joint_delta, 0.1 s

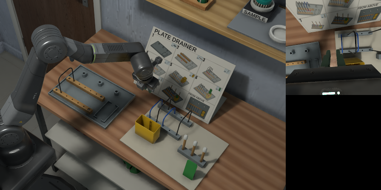R joints 31 39 69 13 58 -32, 577 -332 195, 32 4 -95, -7 -100 -6, 17. Torso joints 482. Base. Camera -339 -870 1429, 54 33 -77, 56 -83 4

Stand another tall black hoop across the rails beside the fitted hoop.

R537549414511542474500 B500500500
